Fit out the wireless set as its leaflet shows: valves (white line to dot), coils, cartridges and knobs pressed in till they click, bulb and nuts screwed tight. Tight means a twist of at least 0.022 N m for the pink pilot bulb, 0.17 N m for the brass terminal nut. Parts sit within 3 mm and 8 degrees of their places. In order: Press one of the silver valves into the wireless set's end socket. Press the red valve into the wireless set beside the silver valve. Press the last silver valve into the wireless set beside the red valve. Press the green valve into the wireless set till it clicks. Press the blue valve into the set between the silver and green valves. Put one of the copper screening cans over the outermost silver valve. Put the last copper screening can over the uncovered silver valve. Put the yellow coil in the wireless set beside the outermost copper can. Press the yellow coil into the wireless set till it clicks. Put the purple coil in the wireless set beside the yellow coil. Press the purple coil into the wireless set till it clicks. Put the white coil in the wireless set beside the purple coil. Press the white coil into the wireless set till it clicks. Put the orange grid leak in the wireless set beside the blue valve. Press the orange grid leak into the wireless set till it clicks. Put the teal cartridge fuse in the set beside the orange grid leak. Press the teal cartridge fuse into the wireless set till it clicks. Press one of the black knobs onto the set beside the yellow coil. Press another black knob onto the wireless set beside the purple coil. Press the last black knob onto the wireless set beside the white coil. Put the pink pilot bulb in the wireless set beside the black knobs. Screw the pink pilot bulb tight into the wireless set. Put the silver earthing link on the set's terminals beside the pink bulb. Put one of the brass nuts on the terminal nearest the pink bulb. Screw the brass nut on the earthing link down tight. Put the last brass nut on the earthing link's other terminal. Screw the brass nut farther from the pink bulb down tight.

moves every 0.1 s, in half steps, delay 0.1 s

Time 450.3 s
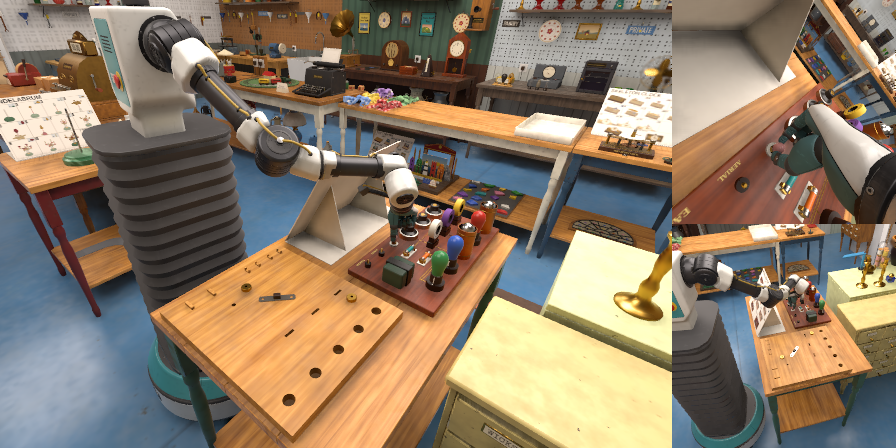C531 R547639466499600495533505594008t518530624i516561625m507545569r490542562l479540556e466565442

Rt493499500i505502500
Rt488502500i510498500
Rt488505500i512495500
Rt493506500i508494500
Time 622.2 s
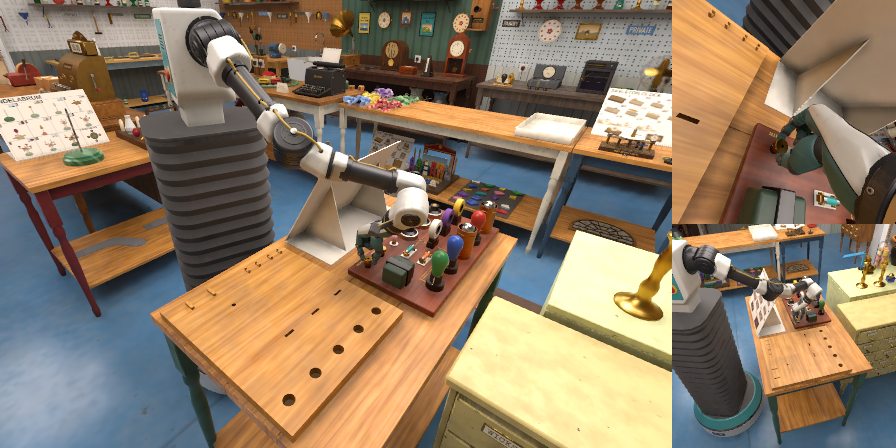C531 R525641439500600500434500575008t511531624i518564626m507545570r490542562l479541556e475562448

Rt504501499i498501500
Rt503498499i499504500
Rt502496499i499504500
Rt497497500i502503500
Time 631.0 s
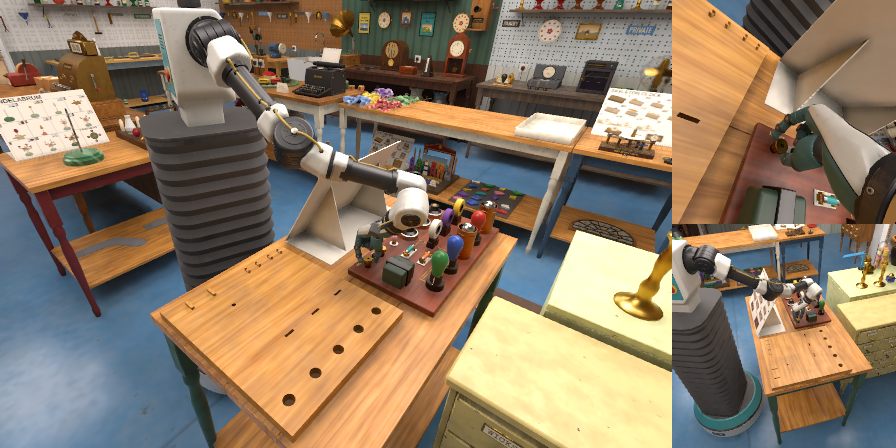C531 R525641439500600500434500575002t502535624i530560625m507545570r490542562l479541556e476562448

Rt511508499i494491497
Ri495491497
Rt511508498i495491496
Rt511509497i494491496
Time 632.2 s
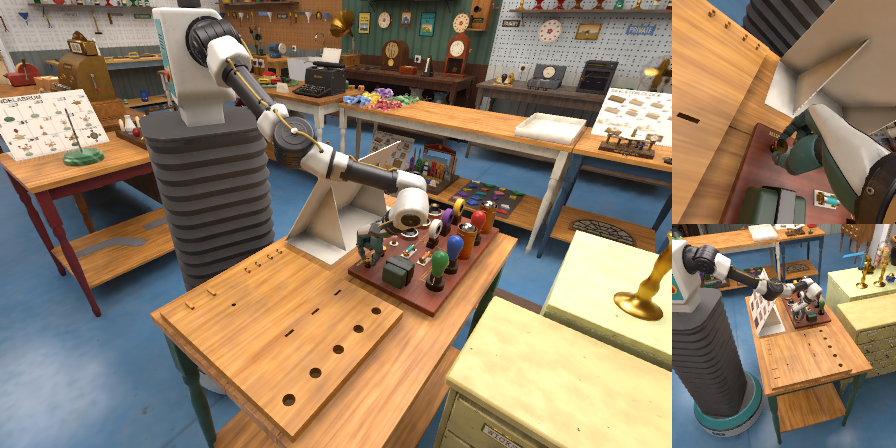C531 R525641439500600500434500575010t516530625i515566626m507545570r490542562l479541556e476562448

Rt497497500i502503500
Rt491500500i509500500
Rt485504500i513496500
Rt486507500i513493500
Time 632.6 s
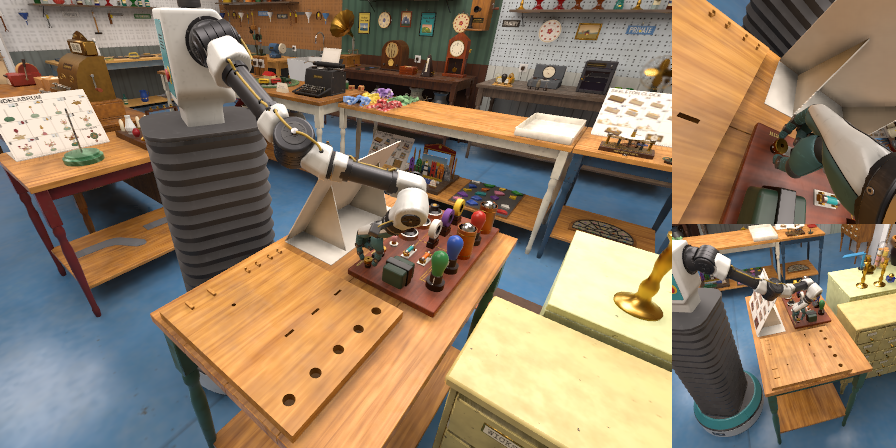C531 R525641439500600500434500575014t511528624i521568626m507545570r490542562l479541556e476562448

Rt493508500i506493499
Rt503510499i499491498
Rt509512498i494488497
Rt510512498i494488497
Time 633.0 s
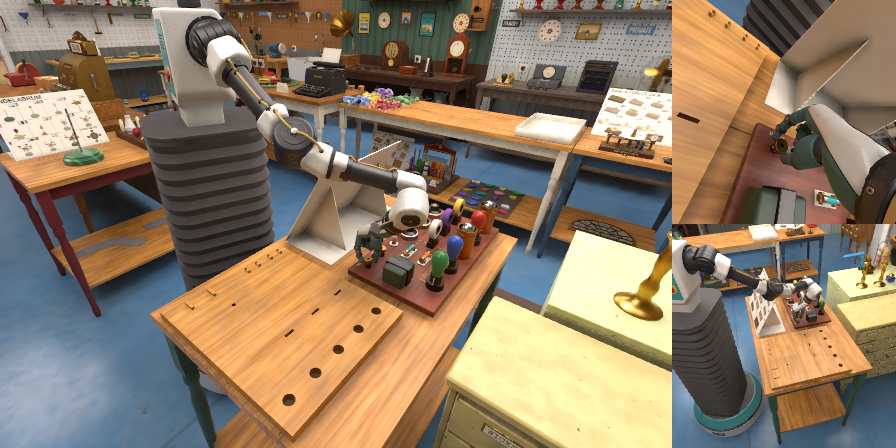C531 R525641439500600500434500575001t502536624i529560625m507545570r490542562l479541556e476562448

Rt511508499i495491497
Ri495491497
Rt511508498i494491497
Rt512509497i494491496
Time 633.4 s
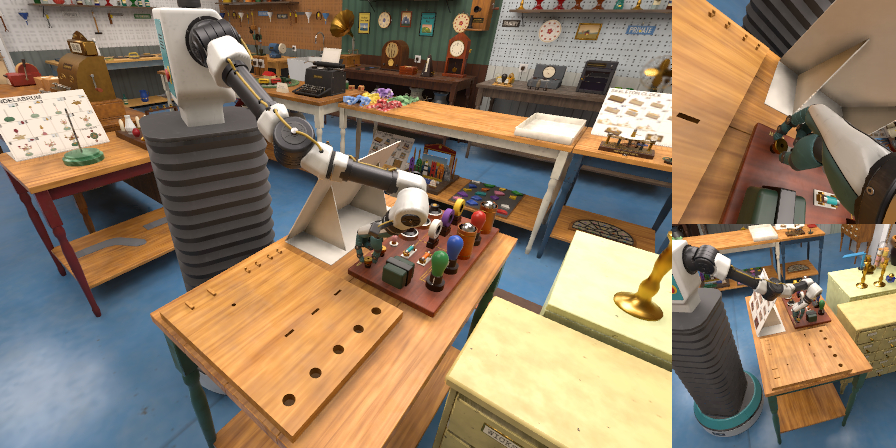C531 R525641439500600500434500575003t504535624i526560626m507545570r490542562l479541556e476562448

Rt513510497i494490496
Rt512511496i494489496
Rt511512496i495488496
Rt510514495
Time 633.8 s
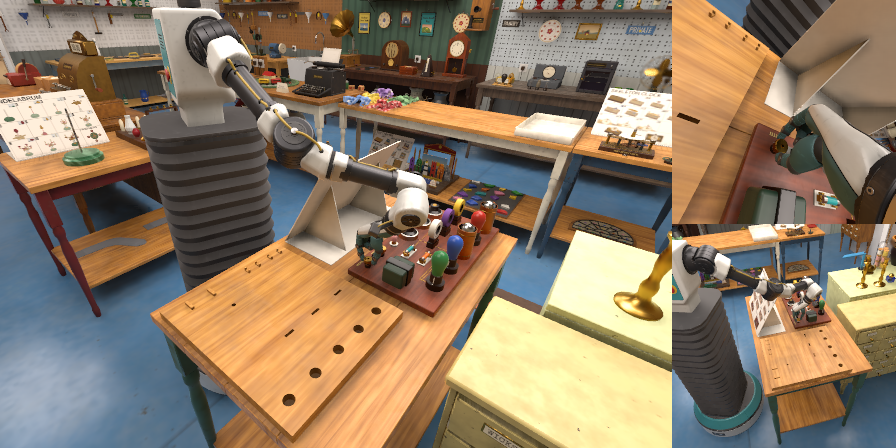C531 R525641439500600500434500575008t511531625i519564626m507545570r490542562l479541556e476562448

Ri499487496
Rt503499500i498502500
Rt502496500i499505500
Rt499496500i500504500
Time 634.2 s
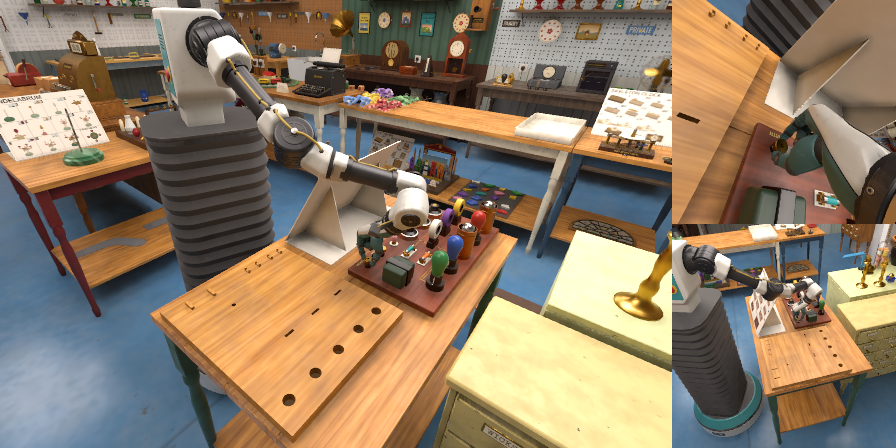C531 R525641439500600500434500575011t517530625i515566626m507545570r490542562l479541556e476562449

Rt493498500i506502500
Rt487502500i512498500
Rt485506500i514494500
Rt490508499i509492499
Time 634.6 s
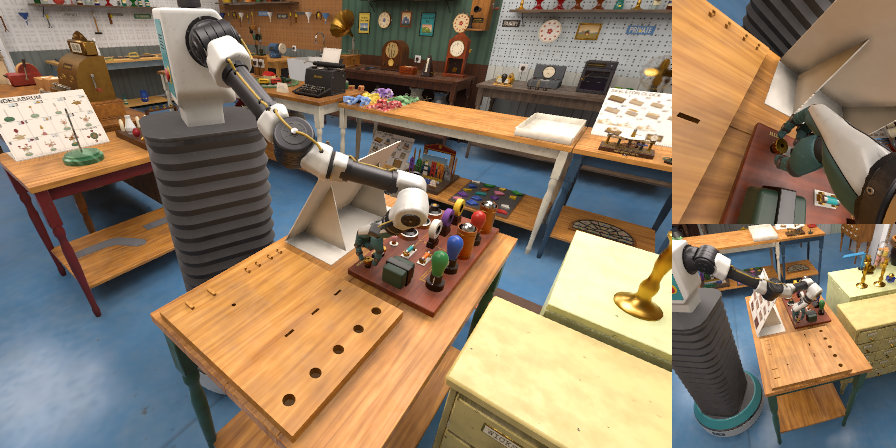C531 R525641439500600500434500575013t507528625i524568626m507545570r490542562l479541556e476562448

Rt499509499i502491499
Rt507511499i496489498
Rt510512499i494488497
Rt511508499i495491497
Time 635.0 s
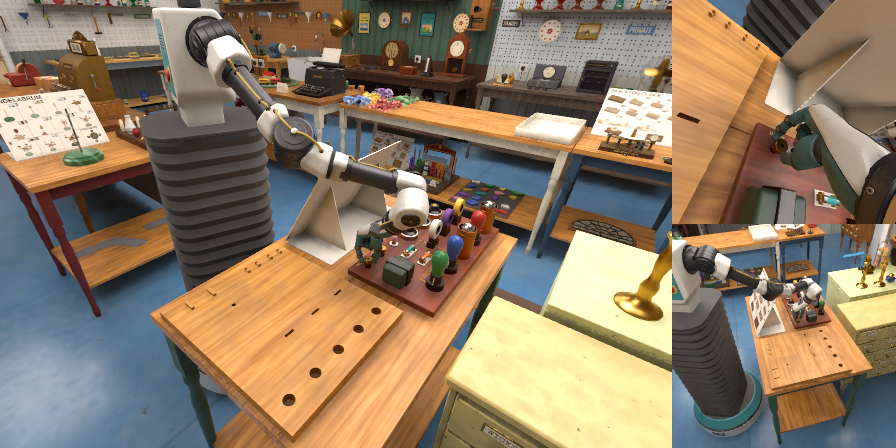C531 R525641439500600500434500575001t503536624i529559626m507545570r490542562l479541556e476562448

Ri495491497
Rt511508498i494491497
Rt511509497i493491496
Rt512509497i493491496
Rt512511496
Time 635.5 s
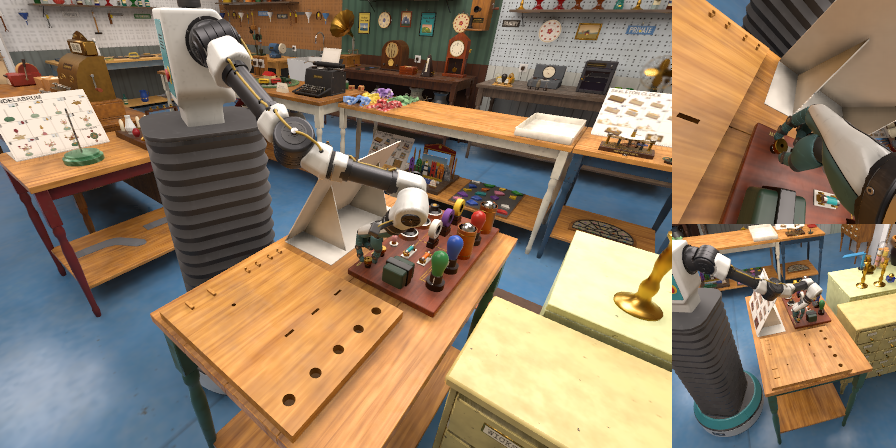C531 R525641439500600500434500575004t505534624i525562626m507545570r490542562l479541556e476562448

Rt512512496i495489496
Rt511513496
Ri498487496
Rt504512497i500488497
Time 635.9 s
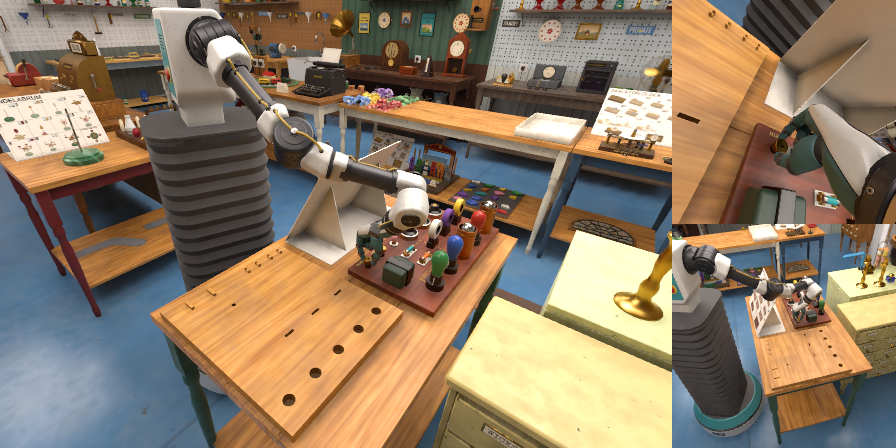C531 R525641439500600500434500575009t513531625i517565626m507545570r490542562l479541556e476562448

Rt502504498i499496499
Rt502497500i499503500
Rt502496500i499504500
hold
